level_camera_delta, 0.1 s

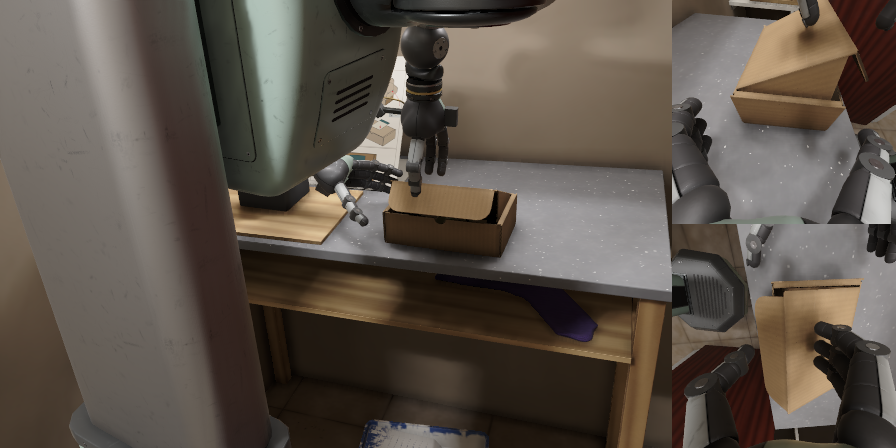R 112 455 1064, -4 100 5, 38 -3 93, 69, tips 0 -44 145, 23 42 146, 0 43 146, -23 43 147. L 41 541 1158, 81 48 -33, -38 0 -92, 126, tips 0 93 133, 23 -91 135, 0 -92 135, -23 -91 135. Base. Camera 594, -4 45 89, 100 9 0

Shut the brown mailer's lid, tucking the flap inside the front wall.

R489505505508500501501t500500500i500500500m500501500r500500500 L515503491500502500500t500499501i500501501m500503502r500500501 B500500500
